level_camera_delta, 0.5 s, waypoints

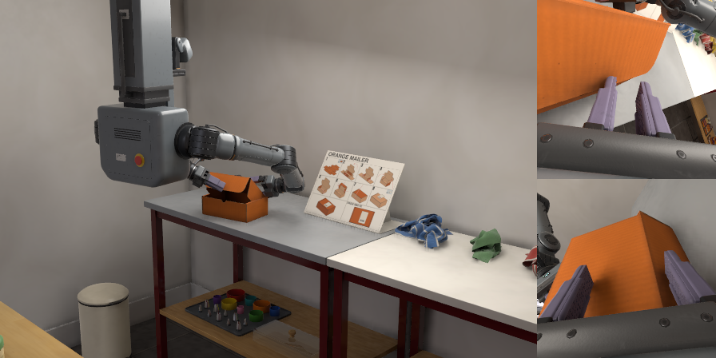R -81 678 2826, -92 17 35, 34 79 51, 86. L -201 642 2707, 89 46 -4, 24 -54 -80, 26. Base. Camera 790, 0 22 98, 100 0 0

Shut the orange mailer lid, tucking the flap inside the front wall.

R497502496508495491499 L508519515475500517501 B500500500
